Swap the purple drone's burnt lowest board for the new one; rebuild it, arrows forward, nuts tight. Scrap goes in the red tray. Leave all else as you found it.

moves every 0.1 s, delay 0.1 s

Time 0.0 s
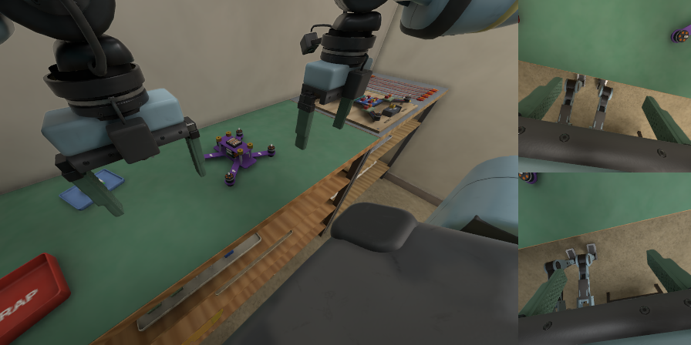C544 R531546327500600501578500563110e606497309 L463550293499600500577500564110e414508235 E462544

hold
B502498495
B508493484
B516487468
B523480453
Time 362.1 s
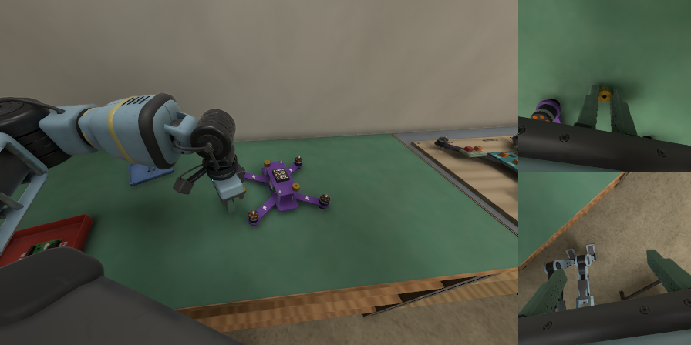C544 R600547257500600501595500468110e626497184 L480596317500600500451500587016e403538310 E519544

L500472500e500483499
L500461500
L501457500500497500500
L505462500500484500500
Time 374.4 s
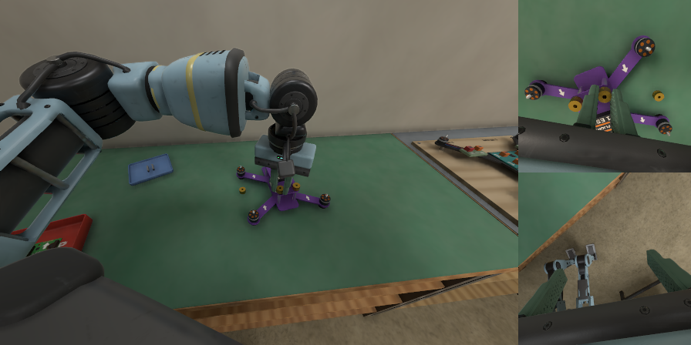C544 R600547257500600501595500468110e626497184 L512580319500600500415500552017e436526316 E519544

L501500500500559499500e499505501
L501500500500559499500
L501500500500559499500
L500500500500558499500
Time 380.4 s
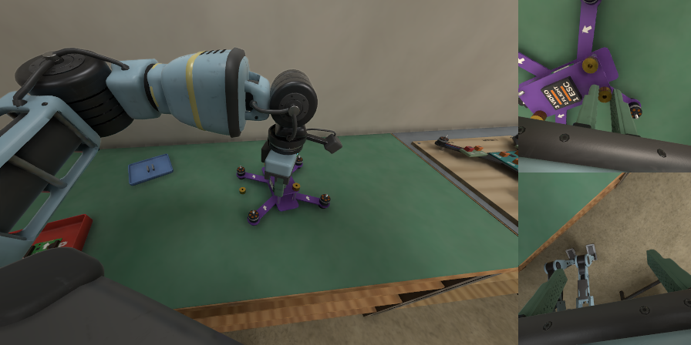C544 R600547257500600501595500468110e626497184 L512580319500600500466500406017e436523315 E519544

L500500500500525500500
L500500500500546500500
L500500500500556499500
L500500500500559499500
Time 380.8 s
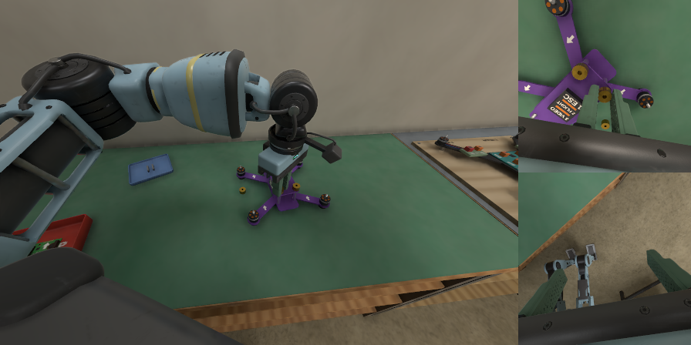C544 R600547257500600501595500468110e626497184 L512580319500600500421500438017e436526316 E519544

L500500500500559500500e500505501
L500500500500559500500
L500500500500559499500
L500500500500559499500
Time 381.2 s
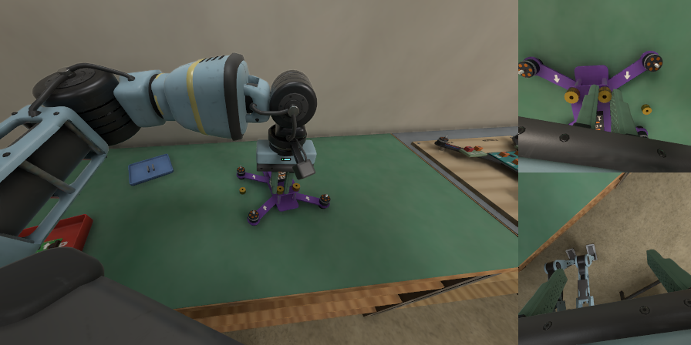C544 R600547257500600501595500468110e626497184 L512580319500600500402500522017e436529316 E519544

L500500500500559499500e500505501
L500500500500559499500
L500500500500559499500
L500500500500559499500
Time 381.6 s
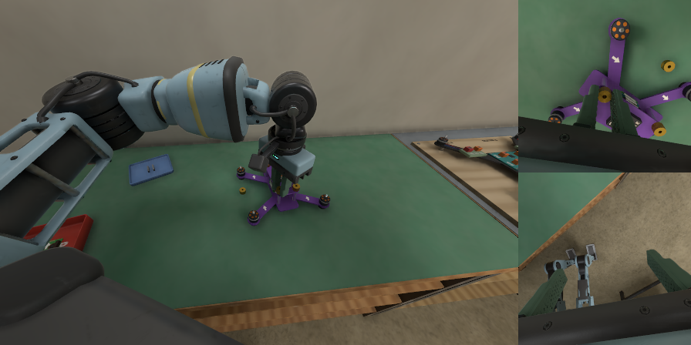C544 R600547257500600501595500468110e626497184 L512581319500600500455500589017e436532317 E519544

L500500500500558499500e500502501
L500500500500558499500
L500500500500559499500
L500500500500559500500
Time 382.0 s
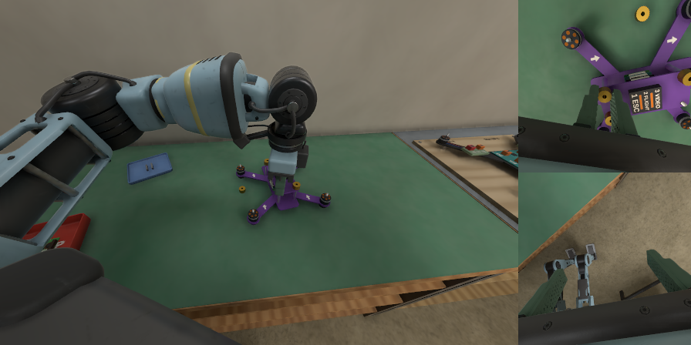C544 R600546257500600501595500468110e625497184 L512579319500600500539500592017e436532317 E519544

L501500500500559500500
L501500500500559500500e501502500
L500500500500559499500
L500500500500559499500
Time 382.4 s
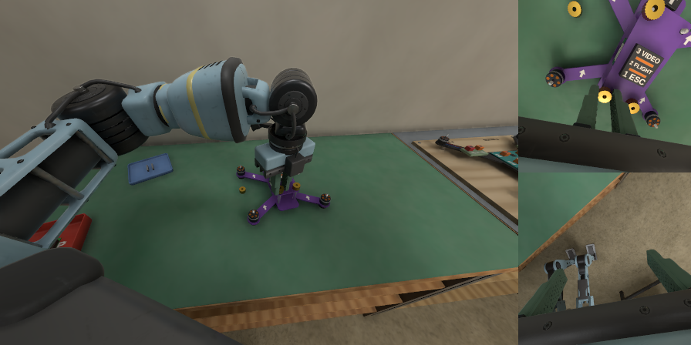C544 R600547257500600501595500468110e626497184 L512580319500600500596500529017e436535317 E519544

L500500500500559500500
L500500500500559500500
L500500500500559499500e500500500
L500500500500559499500
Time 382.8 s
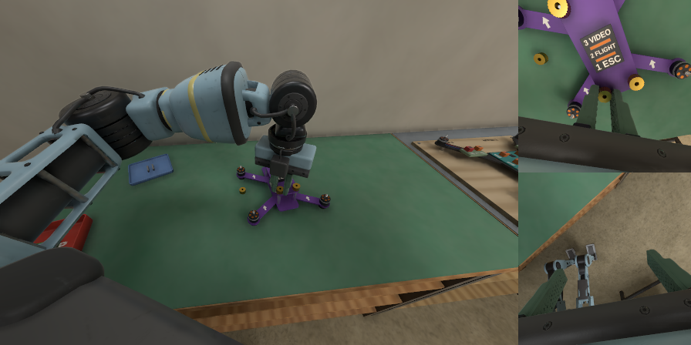C544 R600547257500600501595500468110e626497184 L512580319500600500583500444017e436536317 E519544

L500500500500559499500
L500500500500555499500
L500500500500535499500
hold
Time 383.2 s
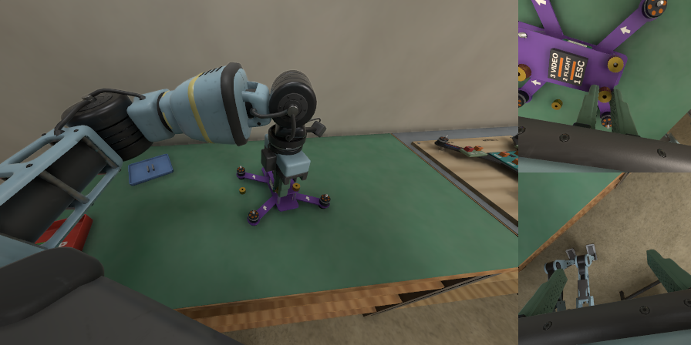C544 R600547257500600501595500468110e626497184 L513580319500600500525500403017e437538317 E519544

L500500501500502500500
hold
hold
L500500500500499500510
L500500500500499500508
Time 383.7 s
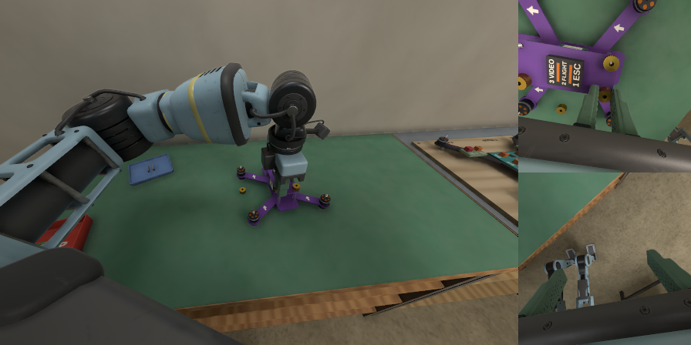C544 R600547257500600501595500468110e626497184 L513580319500600500523500403020e437538318 E519544

L500500500500496500500
L500500500500476500500
L500500500500454500500
L500500500500444501500e499495500
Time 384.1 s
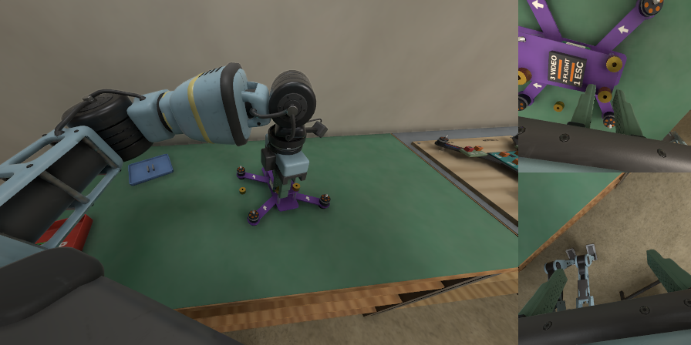C544 R600547257500600501595500468110e626497184 L513580319500600500546500411025e436538317 E519544

L500500500500441501500
L500499500500441500500
L500498500500441500500
L500500500499441500500
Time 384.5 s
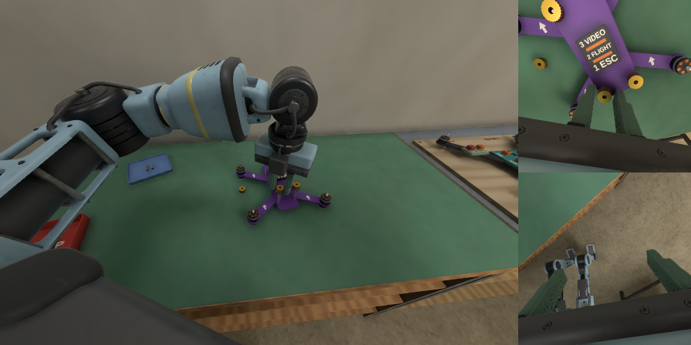C544 R600546257500600501595500468110e625497184 L512579319500600500598500478025e436534317 E519544

L500501500500441500500e498493499
L500500500500442500500
L500500500500442500500
L500502500499441501500
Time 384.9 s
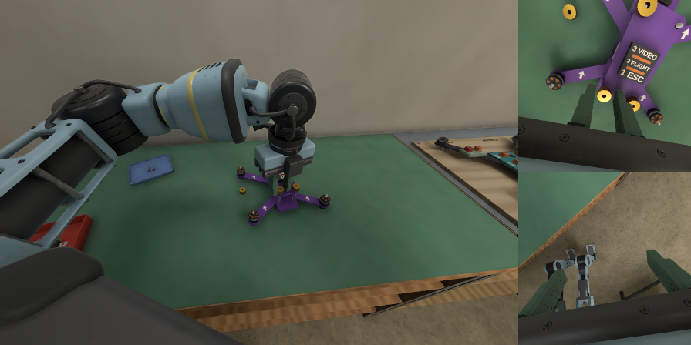C544 R600547257500600501595500468110e626497184 L513581319500600500579500561025e436534317 E519544

L500500500500441501500
L500500500500441500500
Re499500500 L500500500500441500500e498493499
L500500500500441500500
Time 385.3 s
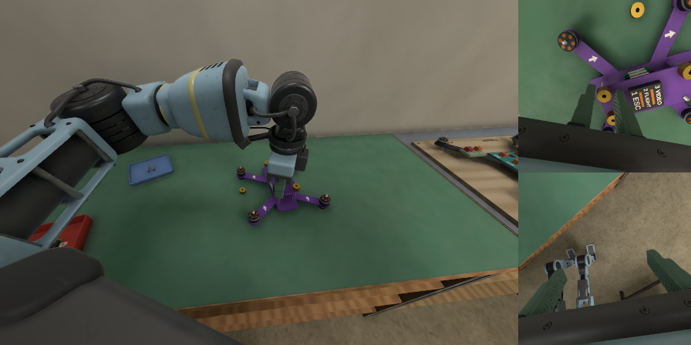C544 R600547257500600501595500468110e626497184 L512581320500600500503500600025e436532317 E519544

L500499500500441500500
L500500500500442500500
L500500500499441501500
L500500499499441501500e501494499
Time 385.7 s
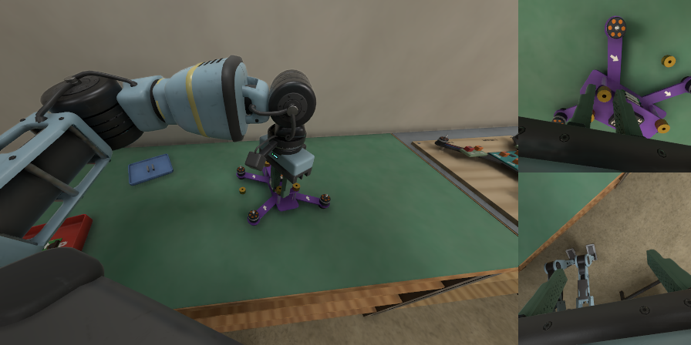C544 R600547257500600501595500468110e626497184 L512580319500600500426500567025e436530317 E519544

L500500500500441500500
L500500500501441500500
L500500500500441501500e500491498
L500499500499442501500
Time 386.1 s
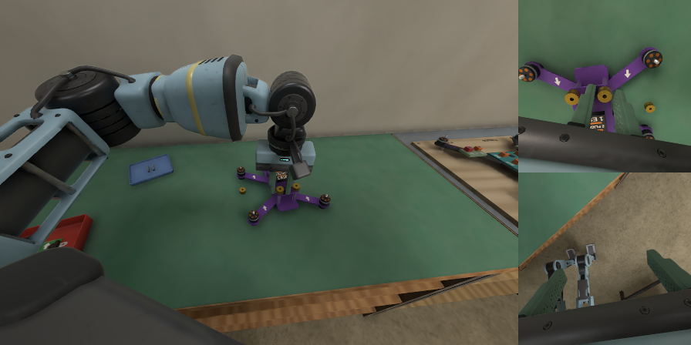C544 R600547257500600501595500468110e626497184 L512580319500600500401500485025e436527316 E519544

L500499500500442500500
L500499500500441500500
L500501500500445500500
L500501500500465501500
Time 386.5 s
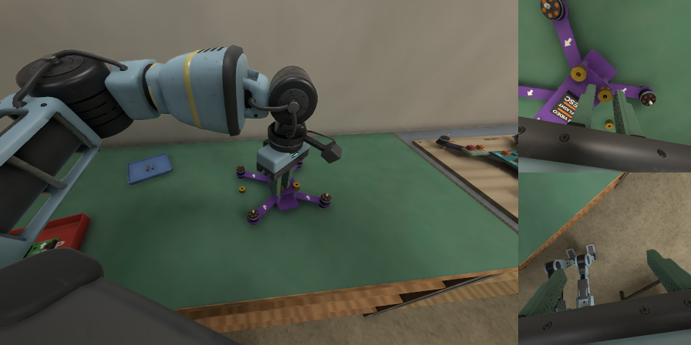C544 R600546257500600501595500468110e625496184 L512579319500600500448500415025e435523315 E519544

hold
hold
hold
L500500500500500499489
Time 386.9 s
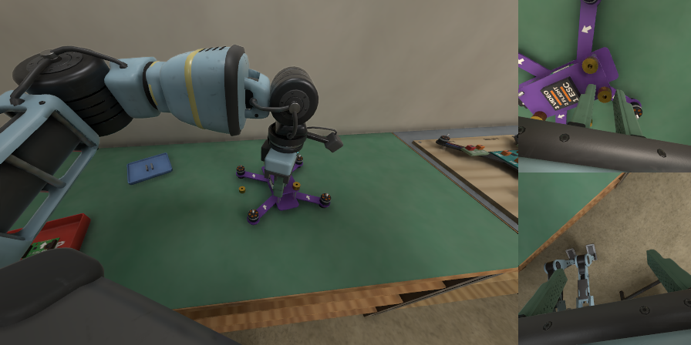C544 R600546257500600501595500468110e625497184 L512579319500600500466500406025e436523315 E519544

hold
L500500500500500500500
L500500500500500500495
L500500500500513500500
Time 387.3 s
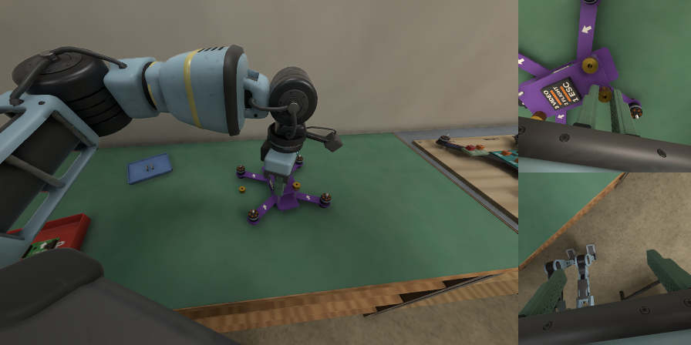C544 R600546257500600501595500468110e625497184 L512579319500600500466500406017e435523315 E519544

L500500500500537500500
L500500500500553500500
L500500500500558500500
L500500500500559500500
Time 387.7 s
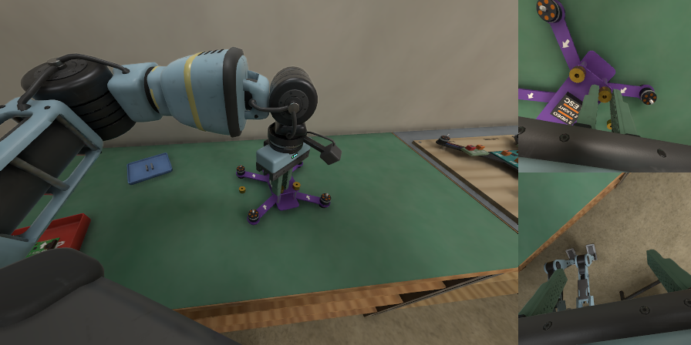C544 R600546257500600501595500468110e625497184 L512579319500600500414500448017e436526316 E519544

L500500500500558499500e500505501
L500500500500558499500
L500500500500559499500
L500500500500559499500
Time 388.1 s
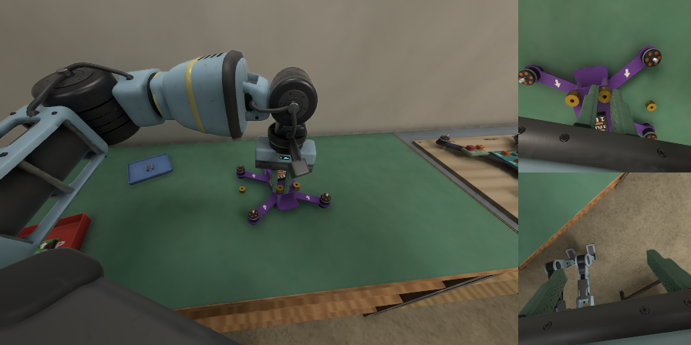C544 R600546257500600501595500468110e625497184 L512579319500600500405500533017e436529316 E519544

L500500500500559499500e500505501
L500500500500559499500
L500500500500559499500
L500499500500559499500
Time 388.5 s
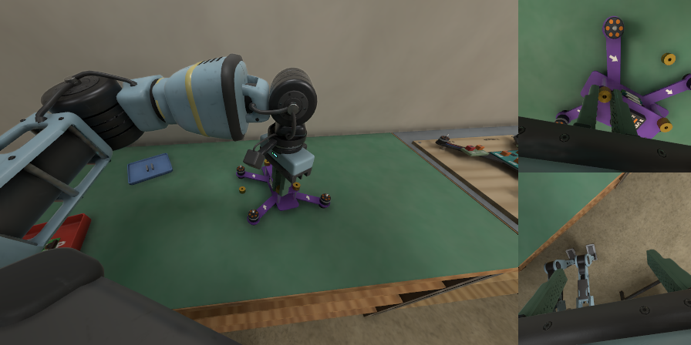C544 R600546257500600501595500468110e625497184 L512579319500600500465500594017e436532317 E519544

L500500500500559500500e499501500
L500500500500558500500
L500499500500558500500
L500499500500559499500
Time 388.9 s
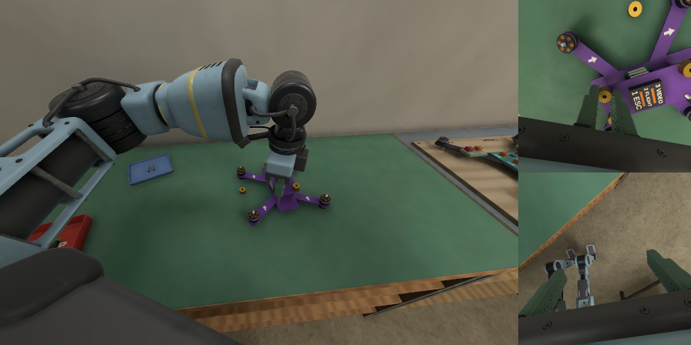C544 R600547257500600501595500468110e626497184 L512580319500600500549500587017e436534317 E519544

L500500500500559499500
L500500500500559499500
L500499500500559500500
L500499500500559500500
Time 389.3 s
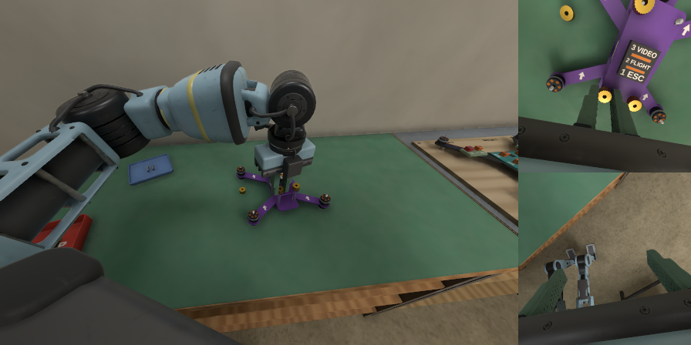C544 R600547257500600501595500468110e626497184 L512580319500600500598500518017e436536317 E519544

L500500500500559499500e500500500
L500500500500559499500
L500500500500559499500
L500500500500559499500
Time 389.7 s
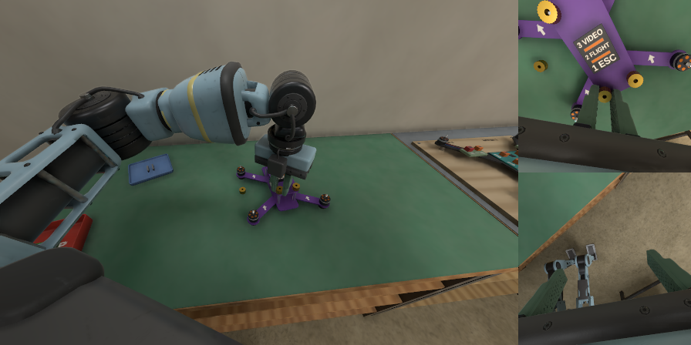C544 R600547257500600501595500468110e626497184 L512580319500600500576500436017e436537317 E519544

L500499500500559499500
L500499500500546500500
L500500500500522500500
L501500500500506500500
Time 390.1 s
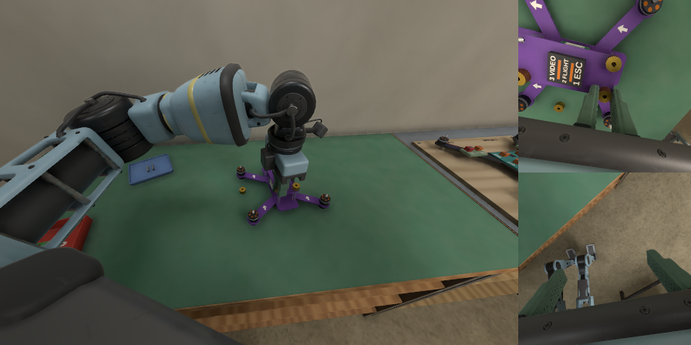C544 R600547257500600501595500468110e626497184 L512580319500600500524500403017e437539317 E519544

hold
hold
hold
L500499500500500500510
L500499500500500500508
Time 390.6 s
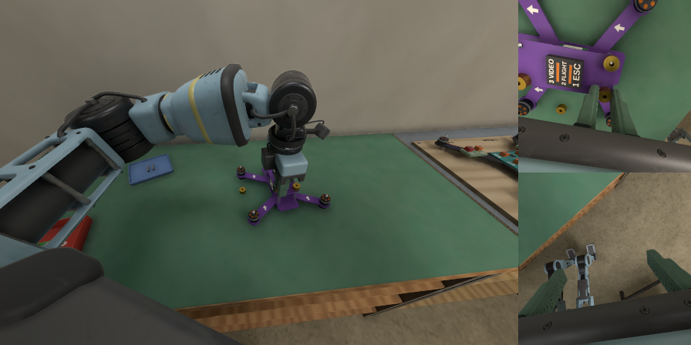C544 R600547257500600501595500468110e626497184 L513580319500600500523500403020e437539317 E519544

L500500500
hold
L500501500500487500500
L500500500500464500500
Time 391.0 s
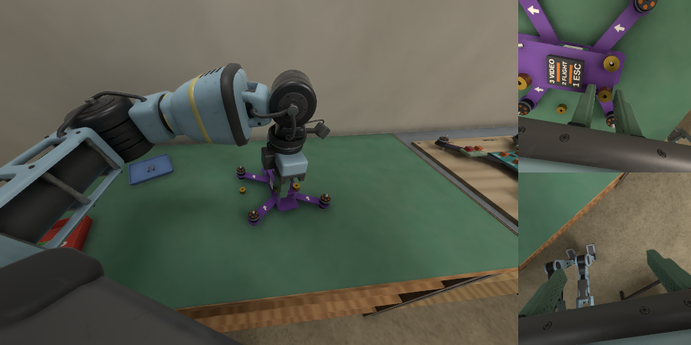C544 R600547257500600501595500468110e626497184 L513580319500600500525500403025e437539317 E519544

L500500500500447500500
L500500500500442500500
L499500500500441501500
L499500500499442501500e499496500
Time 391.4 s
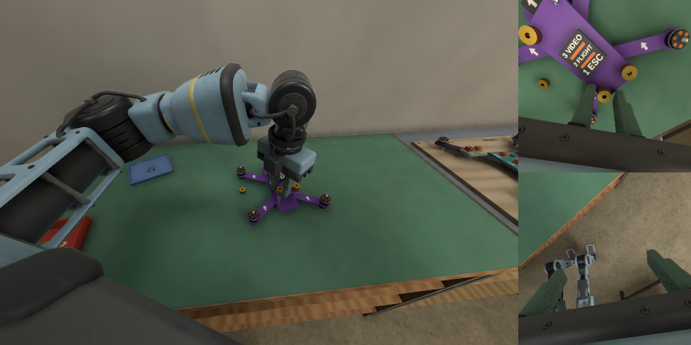C544 R600547257500600501595500468110e626497184 L513580319500600500585500448025e437538317 E519544

L500500500500442500500
L500500500500441500500
L501499500500441500500
L500500500500442500500
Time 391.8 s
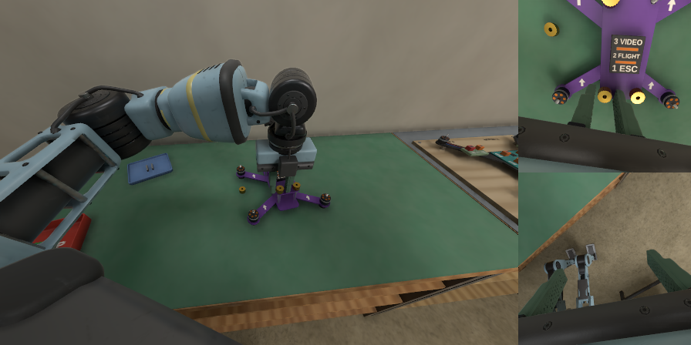C544 R600546257500600501595500468110e625497184 L512580319500600500595500532025e436536317 E519544

L500500500500442500500e499493499
L500500500499442500500
L500500500499441500500
L500502500499441501500
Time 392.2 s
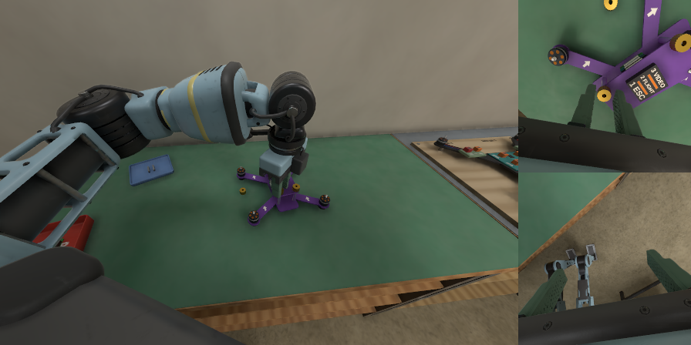C544 R600548258500600501595500468110e626497184 L513581320500600500537500593025e436536318 E519544

L500500500500442501500
L500500500500441501500
L500500500500441500500e500495500
L500500500500442500500
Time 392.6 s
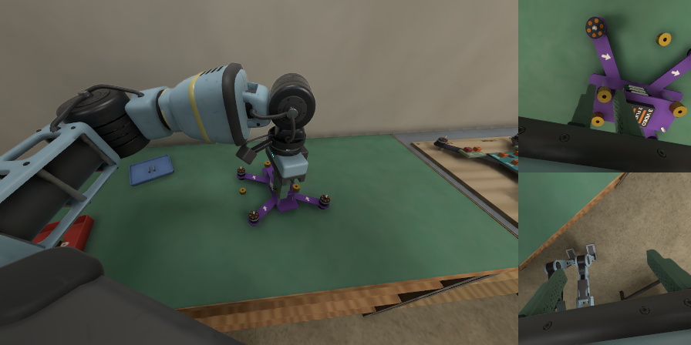C544 R600548257500600501595500468110e626498184 L513581320500600500452500588025e436535317 E519544

L500499500500442501500
L500498500500442501500
L500501500500442501500
L500500500500441500500e499492499
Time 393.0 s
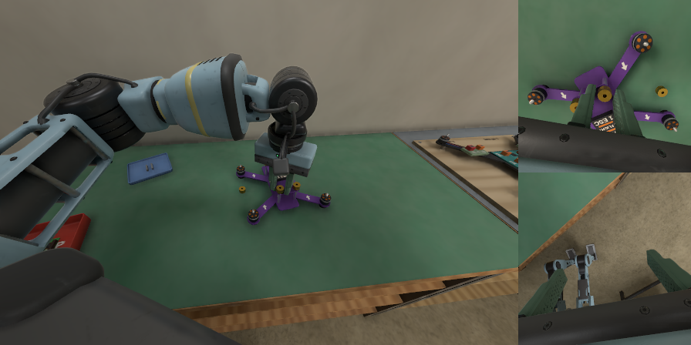C544 R600546257500600501595500468110e625497184 L512579319500600500402500521025e436531317 E519544

L500500500500441500500
L500500500500442501500
L500501500500455501500
L500499500500478500500
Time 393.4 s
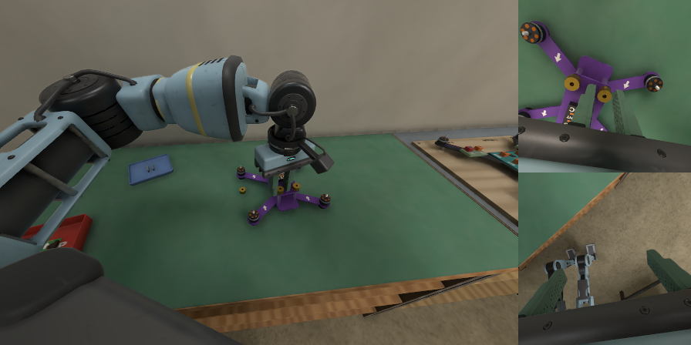C544 R600547257500600501595500468110e626497184 L512580319500600500420500440025e436530317 E519544

hold
L500500500500499500500
hold
hold
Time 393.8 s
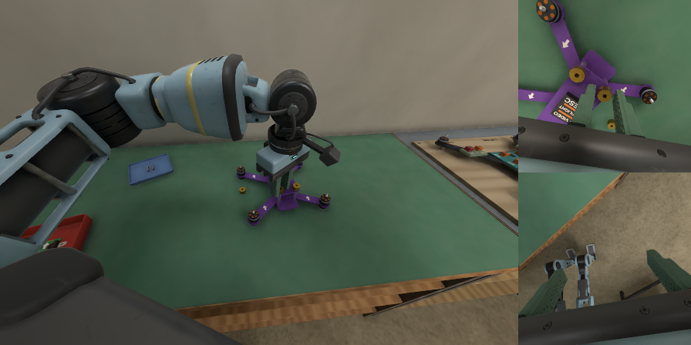C544 R600547257500600501595500468110e626497184 L512580319500600500428500431025e436529316 E519544

L500500500500501500484
hold
hold
hold
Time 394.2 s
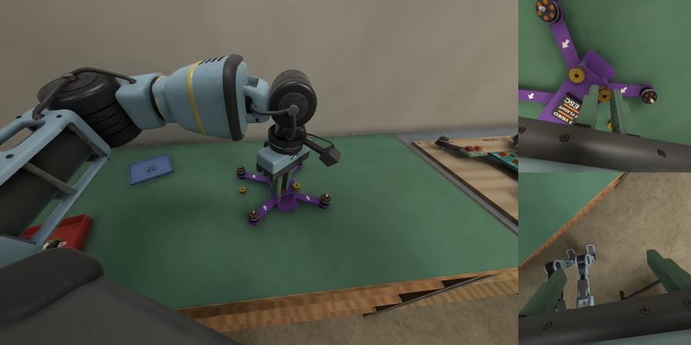C544 R600547257500600501595500468110e626497184 L512580319500600500427500432017e436529316 E519544

L500501500
L500502500
L500503500500513500500
L500503500500536500500
L500503500500553499500
L500503500500558499500e499503501
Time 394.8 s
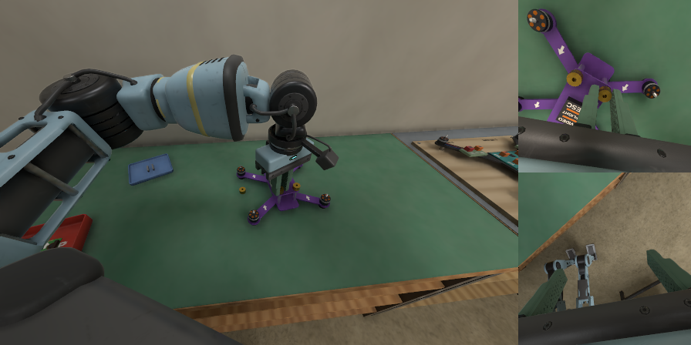C544 R600547257500600501595500468110e626497184 L512580319500600500408500460017e436531317 E519544

L500503500500560499500
L500503500500560499500
L500503500500560499500
L500503500500559499500
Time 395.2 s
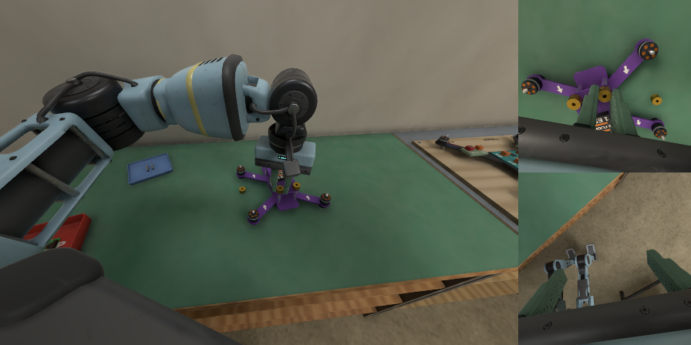C544 R600546257500600501595500468110e625497184 L512580319500600500411500545017e436532317 E519544

L500503500500559499500
L500503500500560499500e498503500
L500503500500560499500
L499503500500560499500
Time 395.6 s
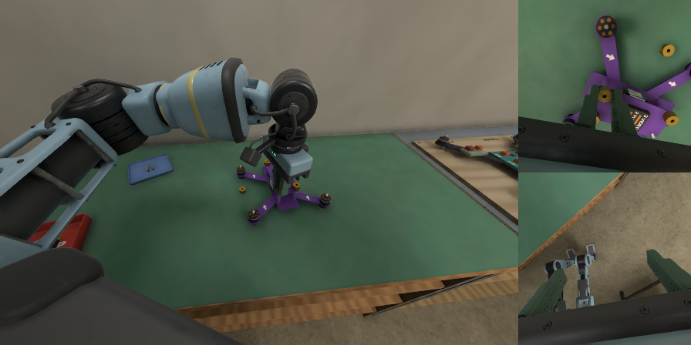C544 R600548258500600501595500468110e626497184 L513581320500600500478499598017e436535317 E519544

L499503500500559500500
L499503500500559500500
L500503500500559500500
L500503500500559500500
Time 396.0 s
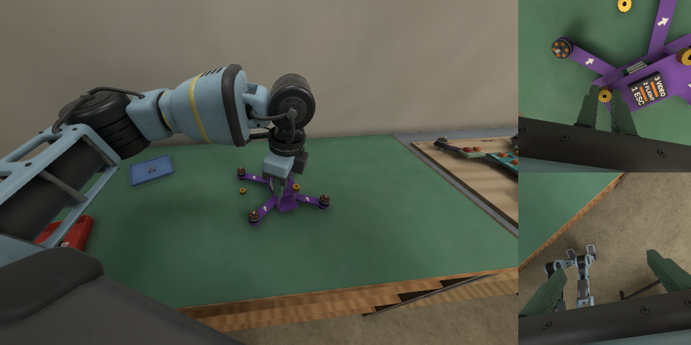C544 R600548258500600501595500468110e626497184 L513582320500600500561500579017e436537318 E519544

L500503500500559500500
L500503500500559500500
L500503500500546500500e499500500
L500503500500523500500
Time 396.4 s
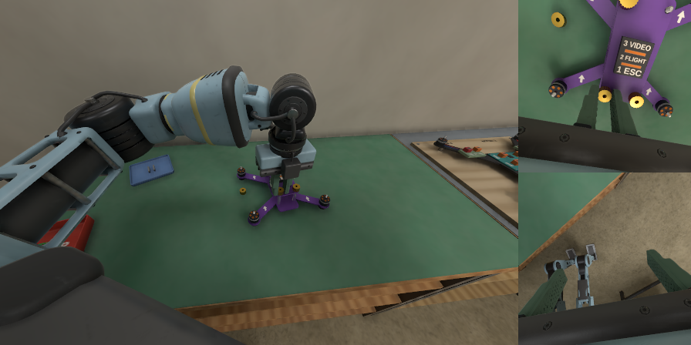C544 R600548258500600501595500468110e626497184 L513582320500600500600500506017e437538318 E519544

hold
hold
L500503500500508500500
L500503500500514500500
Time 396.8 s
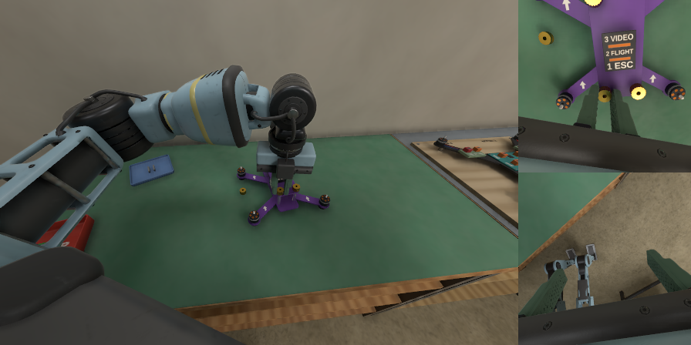C544 R600548258500600501595500468110e626497184 L513582320500600500600500494017e437538318 E519544

L500503500500511500500
hold
hold
L500503500499514500500
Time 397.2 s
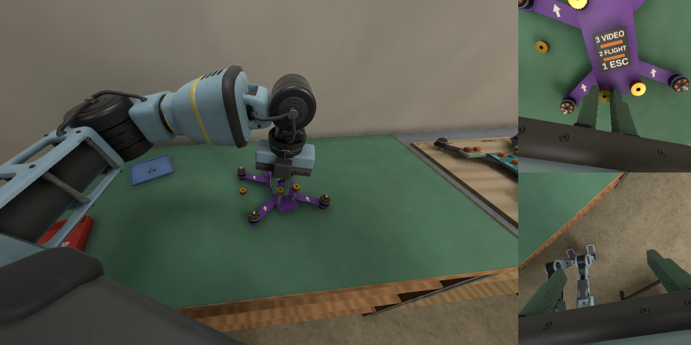C544 R600548258500600501595500468110e626497184 L513582320500600500598500482017e437538318 E519544

L500503500499525500500
L500503500500519500500
hold
hold
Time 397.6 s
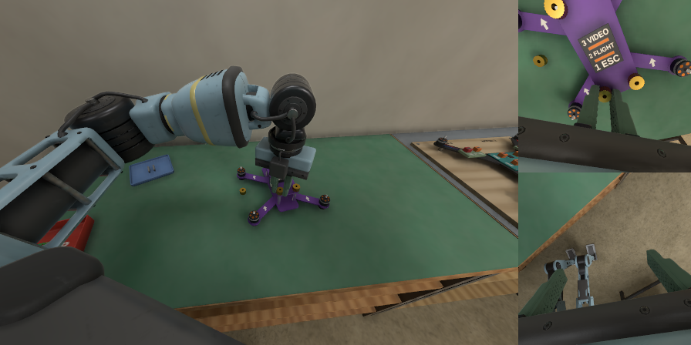C544 R600548258500600501595500468110e626497184 L513582320500600500591500459016e437539318 E519544

L500503500500507500500
L500503500500512500500
L500503500500510500500
hold
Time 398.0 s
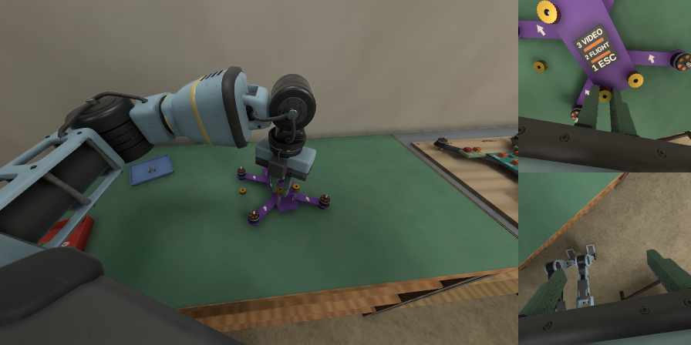C544 R600548258500600501595500468110e626497184 L513582320500600500587500450016e437539318 E519544

hold
L500501500500501500512
L500500500
hold
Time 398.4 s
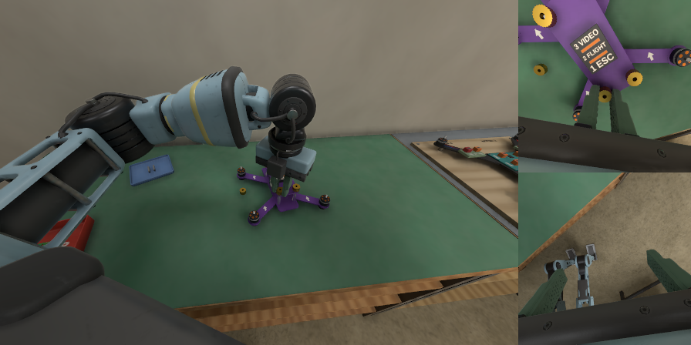C544 R600548258500600501595500468110e626497184 L513582320500600500586500449027e437539318 E519544

hold
L500499500
hold
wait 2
L499491500500494500500
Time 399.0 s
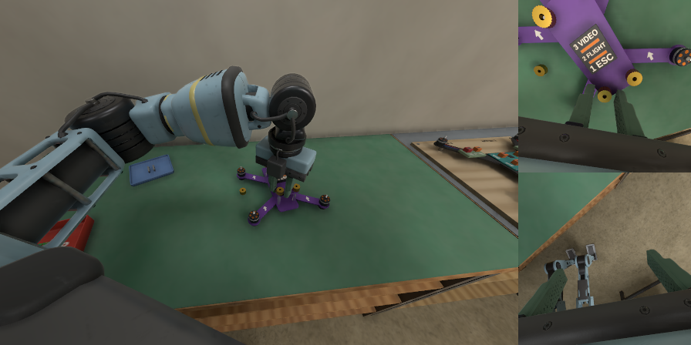C544 R600548258500600501595500468110e626497184 L513582320500600500586500448028e437539318 E519544

L497483501500487500500
L492485504500473500500
L486491507499459500500
L483495509499453500500e484493499
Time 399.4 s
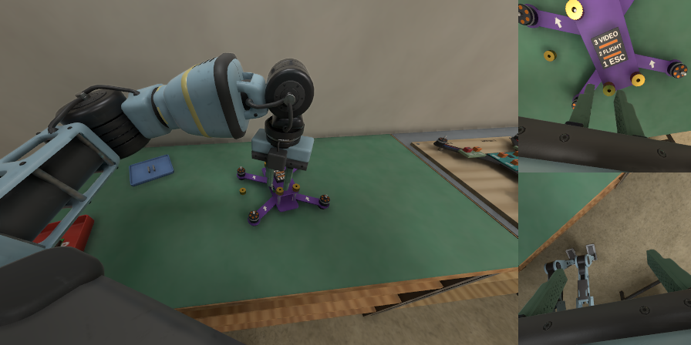C544 R600548258500600501595500468110e626497184 L509576321500600500599500485028e434536317 E519544

L482497509500452500500
L482499508500452501500
L482500508500452501500
L483500509500453500500
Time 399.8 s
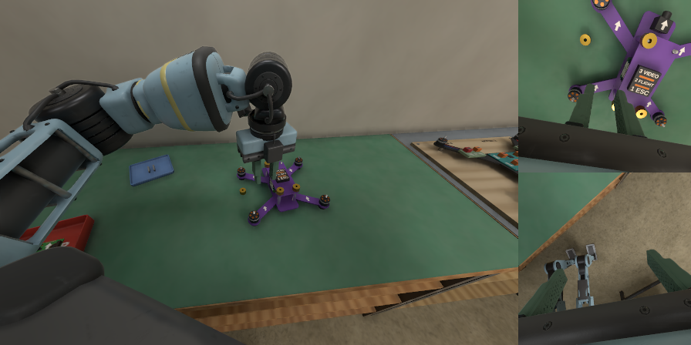C544 R600548258500600501595500468110e626497184 L501575325500600500585500553028e426534317 E519544

L483500509500453500500
L482501509500452500500e484496497
L482501508500452500500e482495496
L482502508500452500500
